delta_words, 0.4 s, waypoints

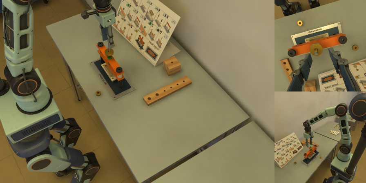R -149 920 962, 0 100 0, -51 0 86, 50. Base. Camera 1168, -1 81 59, 100 1 0

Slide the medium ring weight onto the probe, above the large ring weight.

R left 4 down 23 away 78 cw 1 close 1 B500500500
